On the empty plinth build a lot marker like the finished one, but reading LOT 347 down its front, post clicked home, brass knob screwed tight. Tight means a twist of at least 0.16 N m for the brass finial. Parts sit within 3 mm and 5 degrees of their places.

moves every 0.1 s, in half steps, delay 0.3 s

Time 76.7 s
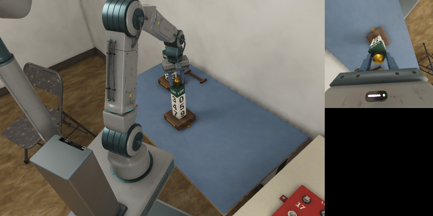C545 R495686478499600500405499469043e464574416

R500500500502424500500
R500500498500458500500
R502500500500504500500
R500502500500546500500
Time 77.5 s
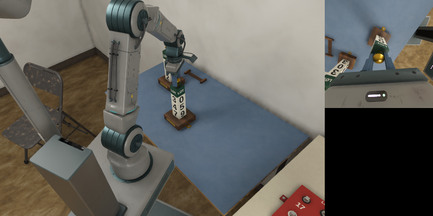C545 R495686478499600500450500414031e466574415

R500502498498608501500
R499502498498608501500
R499502498498608501500
R497502497498608501500
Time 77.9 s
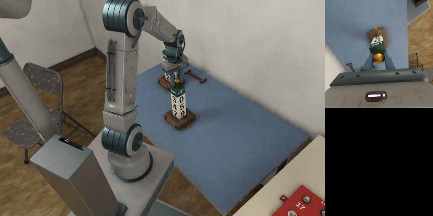C545 R495686478500600500404500472031e463574416

R497502497500608502500
R497502497500608502500
R494502499500608502500
R494502499500608502500
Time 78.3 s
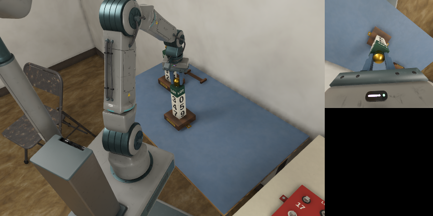C545 R496686478500600500412500548031e460574418

R494502499499608504500
R494502500500608502500
R494502500500608502500
R494502500500608502500e476504512
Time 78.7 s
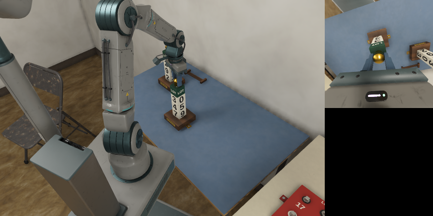C545 R496686478500600500472500596031e457575419

R493502502500608502500
R493502502500606502500
R493502502500606502500
R495502503500608502500
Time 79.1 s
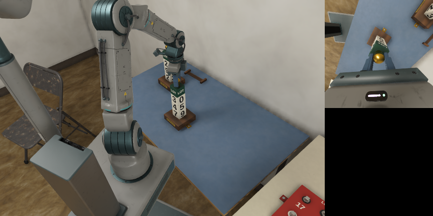C545 R496686478499600501548500588031e453576422

R495502505500608502500
R495502505500608502500
R497502505500608502500
R497502505500602502500
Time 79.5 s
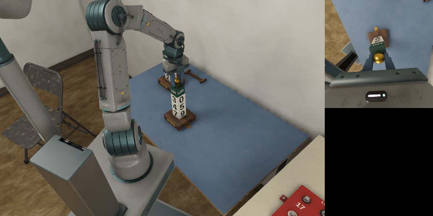C545 R496686478499600501592500538031e450576423

R499500504500574500500
R499500504500542500500
R499500504502518500500
hold
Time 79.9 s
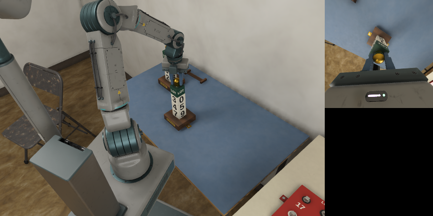C545 R495686478500600500590500457031e443578427

hold
R499500504500502500512
hold
R500498502502480500500
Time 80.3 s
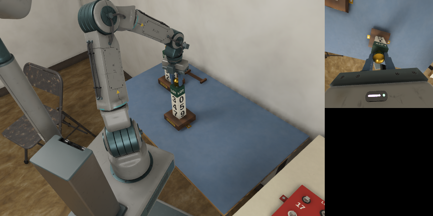C545 R495686478500600501584500446031e443578427

R500498500501450502500
R502500499500422500500
R501500502500402500500
R500500502500394500500
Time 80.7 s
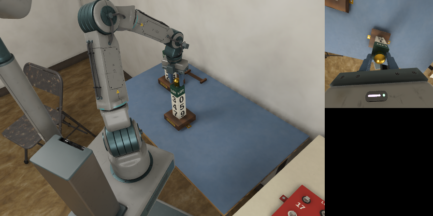C545 R495686478500600501589501454043e444578426

R500500500502392500500
R500500500502392500500
R500498500500392500500
R500500500500394500500
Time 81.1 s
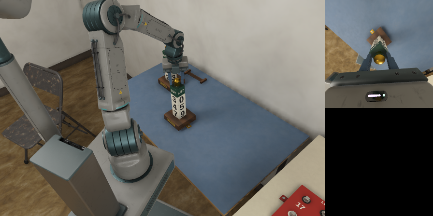C545 R495686478499600501598501522043e449576424

R500500500500394500500
R500500498502392500500
R500500498502392500500
R500500500500392500500
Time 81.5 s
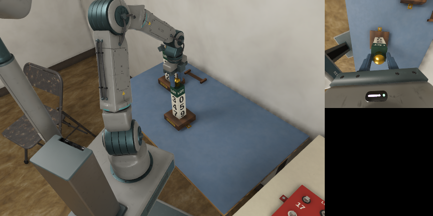C545 R495686478499600501554500584043e454575421

R500500502500392500500
R500500500500392500500
R500500498500392500500
R500500500500392500500
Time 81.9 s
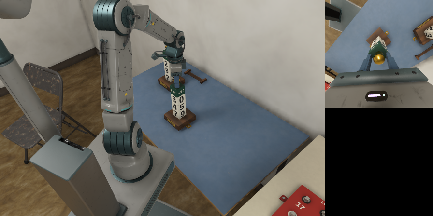C545 R495686478499600500478499598043e458575419

R500500500502392500500
R500500500502392500500
R500500498500394500500
R500500500500394498500
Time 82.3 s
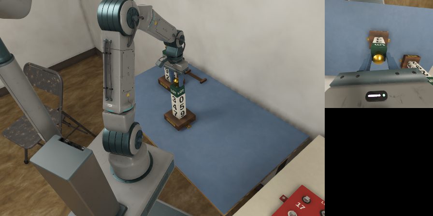C545 R495686478499600500416499554043e461575418

R500500500502392500500e507498496
R500500500502392500500
R500500500500392500500
R500500500500392498500
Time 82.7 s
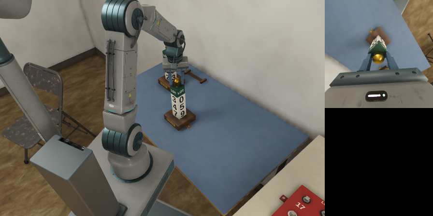C545 R495686478499600500401499489043e463574416

R500500500500398498478
R500500500500424500500
R500500500500458500500
R500500500500504500500
